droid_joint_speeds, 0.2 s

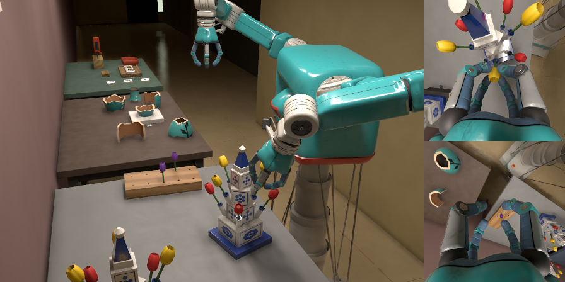R joints 106 59 -65 106 118 -103 -16, 380 -168 371, 0 -1 -100, -2 100 -1, 39, tips 0 -26 123, 26 0 123, 0 27 123, -26 0 123. L joints 77 137 -88 138 -55 53 -114, 254 423 218, 27 -36 -89, -51 -84 18, 17, tips 0 15 123, 15 0 123, 0 -15 123, -15 0 123. Torso joints 457. Base. Camera 386 1239 679, -2 -92 -40, -100 2 0

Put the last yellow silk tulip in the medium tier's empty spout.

[0.00, 0.00, 0.00, 0.00, 0.00, 0.00, 0.00, 0.69, 0.000, 0.000, 0.000, 0.000, 0.000, 0.000, 0.000, 0.000, 0.000, 0.000, 0.000, 0.000, -0.01, -0.01, -0.01, 0.00, -0.01, -0.01, 0.00, 0.89, 0.000, 0.006, 0.005, 0.017, -0.003, 0.007, 0.000, -0.016, 0.009, -0.013, -0.003, 0.007, 0.000, 0.000, 0.000, 0.00]
